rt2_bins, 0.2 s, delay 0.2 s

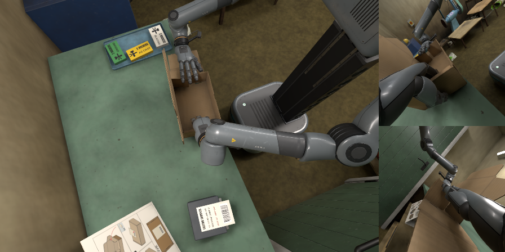R 526 -165 798, 14 64 -76, 15 74 65, 28, tips 58 103 74, 33 143 96, 6 153 102, -22 144 97. L 568 98 828, 0 -6 -100, 11 99 -5, 19, tips 17 -36 123, 26 -71 124, 6 -72 124, -15 -74 120. Base. Camera 699 296 1657, -10 -28 -96, -93 36 -1

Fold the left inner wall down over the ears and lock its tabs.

0 128 128 128 128 128 128 191 128 128 128 128 129 127 128 128 128 128 128 128 128 128 128 116 129 128 255 128 128 128 128 129 128 128 129 128 128 130 128 128 128 128
